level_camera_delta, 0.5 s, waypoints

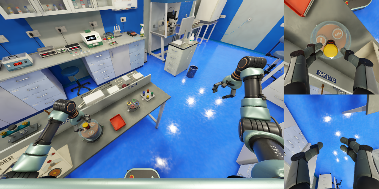R 526 475 431, 2 100 8, -46 -6 88, 45, tips 0 -31 146, 12 30 147, -12 31 147. L -405 645 285, 0 100 0, -24 0 -97, 46, tips 0 32 145, 12 -31 147, -12 -31 146. Base. Head 0 48. Camera 808, 0 75 67, 100 0 0

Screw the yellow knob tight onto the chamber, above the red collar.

R501500500499500500501t500501500m500500500 L503500501500373500501t500500500i500500500m500500500 B500500500 E501500
